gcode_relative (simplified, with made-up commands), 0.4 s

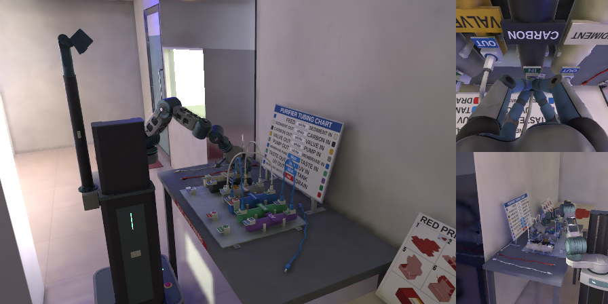R -231 -587 101, 1 -60 -80, 72 -55 43, 7, tips 0 -11 156, 11 0 156, 0 16 157, -15 0 158. Base. Camera -1654 121 728, 87 -37 -32, -40 -92 -2

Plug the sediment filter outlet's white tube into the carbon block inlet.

G91 G1 X-1.0 Y1.0 Z14.4 A0.1 B0.0 C0.1 S16.9
M100 (thumb) 0.0 -11.0 2.3
M100 (index) 13.1 0.0 3.5
M100 (middle) 0.0 11.9 3.3
M100 (ring) -12.9 0.0 3.0
